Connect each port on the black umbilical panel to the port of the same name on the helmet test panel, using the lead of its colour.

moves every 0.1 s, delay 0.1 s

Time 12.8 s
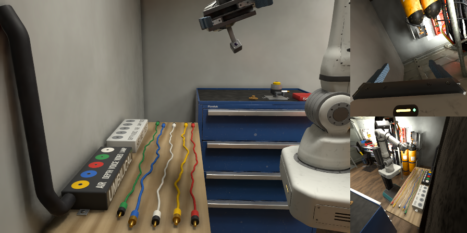C514 R531482389503507400594467500110e615442438

hold
R500502500
R500509500e500509500
R500518500e500518500
R500524500e499523500
R500526500e498522500
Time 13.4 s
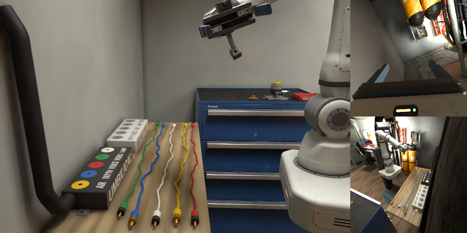C514 R531487389503507400594467500110e615446438

R500524500e499521500
R500521500e500521500
R500519500e501521500
R500515500e503521500
R500507500e503514500
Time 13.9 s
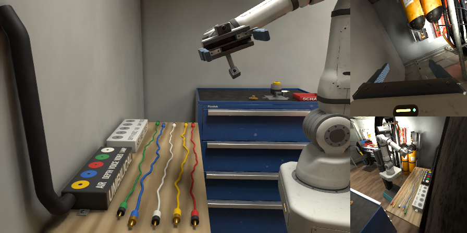C514 R531499389503507400594467500110e614457438

hold
hold
hold
R500501500
R500501500500500500460
R497503502502500503460
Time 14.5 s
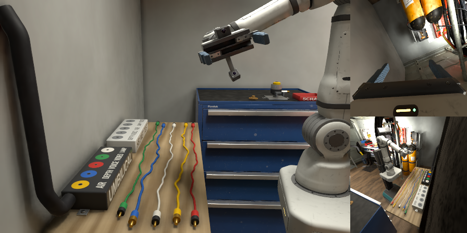C514 R531500389503507400594467500110e615461438

R493507505504500506460
R488512509506499510460
R484516512509499514460
R481518514510499516460
R482517515511498517460
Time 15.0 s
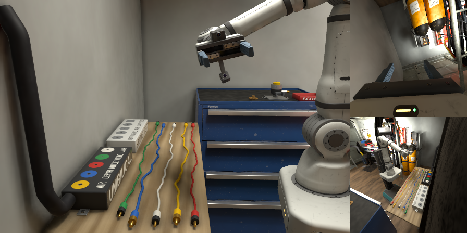C514 R526505392502516401598481499077e611461438

R481517517511497517460
R481517518511496517465
R482516519511495516500
R482515520511495516500
R483514521511495516500
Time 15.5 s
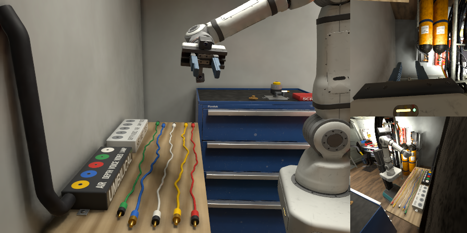C514 R517514401500535406599512504032e602461440

R483514522511494516500
R483513523511493515500
R483512525511492515500
R484511525511492514500
R485510526512491514500
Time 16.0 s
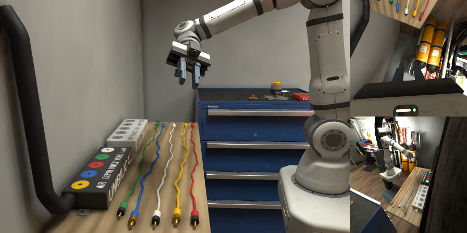C514 R507521413498552415591537521024e594462442

R485509527512491514500
R485508528511490513500
R486507529511489513500
R486507530511489513500
R487506531511489512500
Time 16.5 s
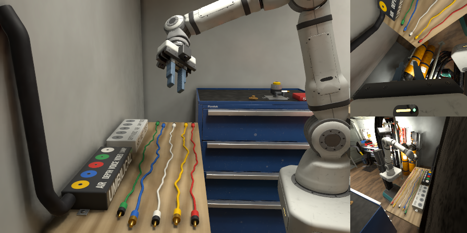C514 R499525428497568427573551545024e588464445

R487505532512488511500
R487504532512487511500
R488503532511487510500
R489503533511487509500
R489503535511486509500
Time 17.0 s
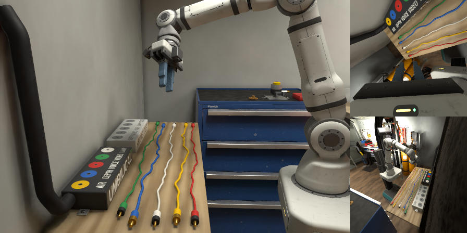C514 R492528445496581442549552570024e581466449

R489503535511485509500
R490502535511485508500
R490502535511485508500
R491502536511485507500
R492502536511484506500
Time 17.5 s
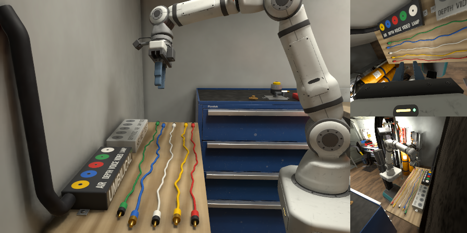C514 R487529463496591458520542589024e574469453

R492502536511484505500
R492503537511484505500
R493504537511484505500
R494504537511483504500
R494505537511483503500
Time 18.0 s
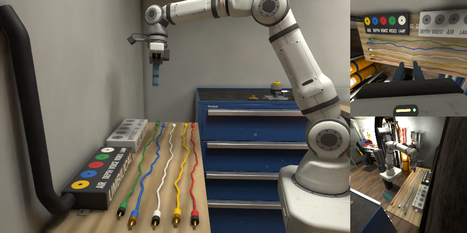C514 R482531483497597475489524596024e568472458

R494506537510483502500
R495508538510483501500
R495509538510483501500
R495511537510482501500
R496513537510482500500
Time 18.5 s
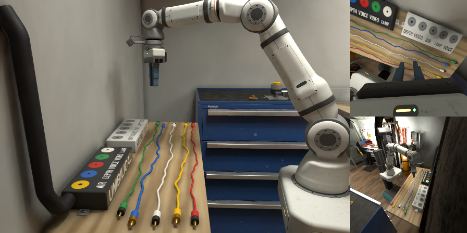C514 R480534501499600491461508592024e562477464

R497514538510483499500
R498516537510483499500
R498518536510482498500
R498521536510482497500
R498523537510483497500
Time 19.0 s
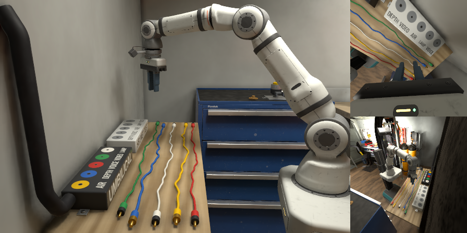C514 R478542522500599510431493572024e558482470

R499525536509483496500
R499526536509482496500
R499530536509482495500
R500532535509483495500
R501533534509483494500
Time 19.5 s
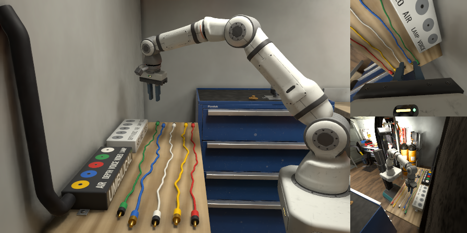C514 R477556542501596527411489544024e553488476

R501534534509483493500
R501535533508484493500
R501535531508484493500
R501528524507487495500
R501520517505491496500
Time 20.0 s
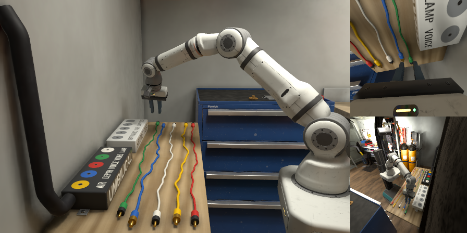C514 R477575560503591541401497514024e548497483

R501509509
R500503503
hold
hold
R499504505500499500500
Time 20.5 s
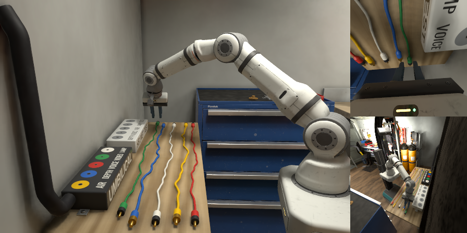C514 R477580564503589545400500506024e547500485

R499508510
R500513515
R500516517
R500518516
R500518513
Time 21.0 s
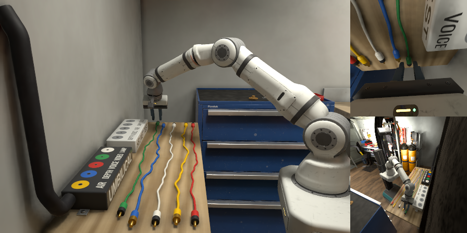C514 R477585570502589545400500505024e545505489

R500514508
R500509504
hold
hold
R501499500
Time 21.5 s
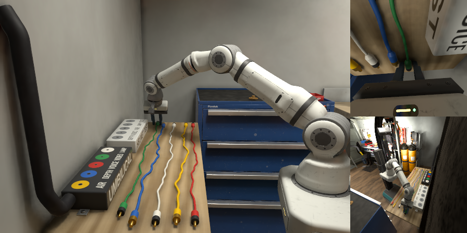C514 R477592574502589545400500505024e544509492

R501500500500500500476
hold
R500500500
hold
hold
hold
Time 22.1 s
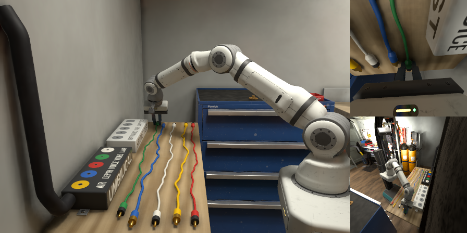C514 R477592574502589545400500505015e544509492

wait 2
R500494499499501501500
R499486497497502502500
R498475493493505505500
R497467489489507508500
R496463484486509510500
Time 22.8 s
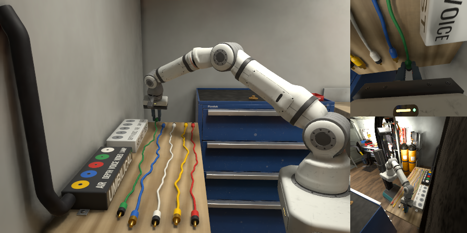C514 R476586573501591541400497509015e545507492

R495464479485509510500
R494468475485509510500
R494470472485510510500
R494473470485510510500
R493476469485509510500
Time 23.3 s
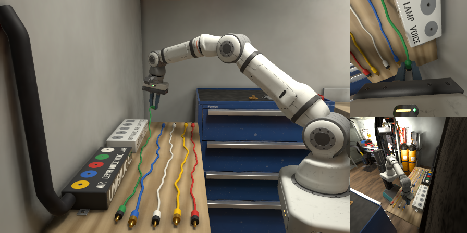C514 R474568561488598517405484528015e551500491

R492480468485509511500
R492482467485510511500
R492484466486510510500
R491487465486509510500
R490490465485509510500
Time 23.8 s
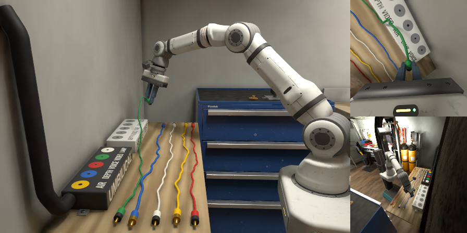C514 R469557542469595493417476551015e556492486

R490492466485510510500
R489494467485510511500
R488496466485509511500
R487499467485509510500
R486502468485509510500
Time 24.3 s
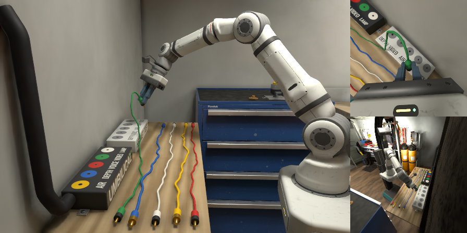C514 R463554524449582476433479571015e562484480

R485505470485510511500
R484508472486510511500
R482512475486509510500
R479514478485509510500
R478518483485509510500
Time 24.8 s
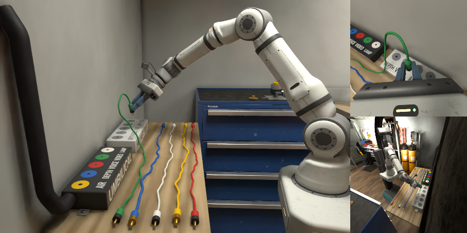C514 R454558509430563467449488586015e562482477

R479520488487509510500
R483517493490507508500
R488512497492505506500
R494506499496503503500
R498502499
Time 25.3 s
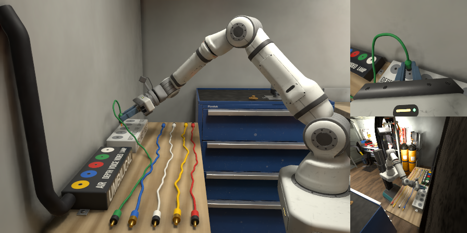C514 R445566504418546466461499592015e556488479

R500499499
hold
hold
hold
R500506500499500502500
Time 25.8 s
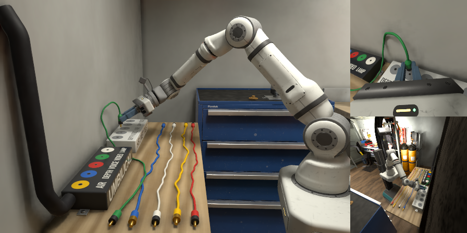C514 R445567504418546466462500593015e555488479

R501513500
R501514500499500502500
R500509500
R500507500
R500508500
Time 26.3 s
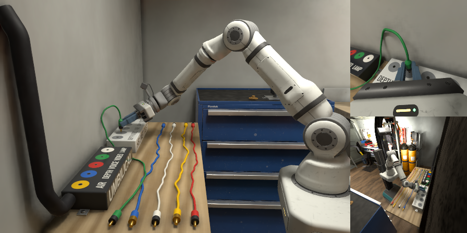C514 R445572504416543466462500593015e554490481

R500512499500500499500
R500516499
R499519499501500498500
R499522499501500497500
R499519499501500496500
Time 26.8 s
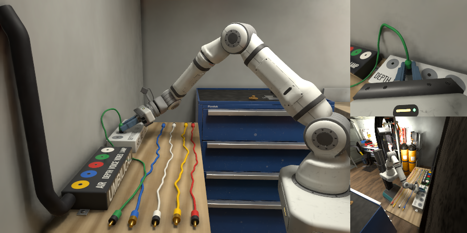C514 R445576504416543466462499593015e552493482

R499518499
R499512500500500497500
R500505500500500498500
R500502500500500499500
R500499500
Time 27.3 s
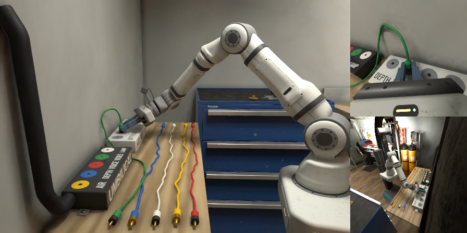C514 R445576504416543466462500593015e552493482

hold
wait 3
R500498500
hold
hold
R500498500500500501514
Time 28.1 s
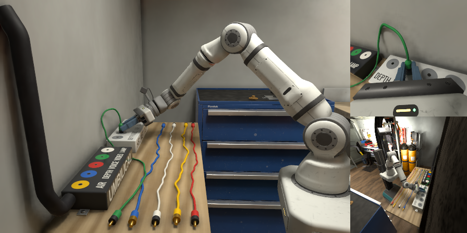C514 R445576504417544466462500593015e552492482

hold
hold
hold
R503499501
R507497502
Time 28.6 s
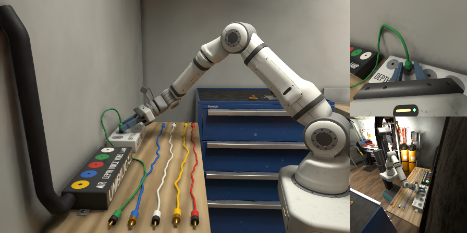C514 R445576504416543466462500593029e552492482

R513493505502498498496
R519490509505496496500
R524487513508495494500
R527487514511493492500
R527488516514491490500
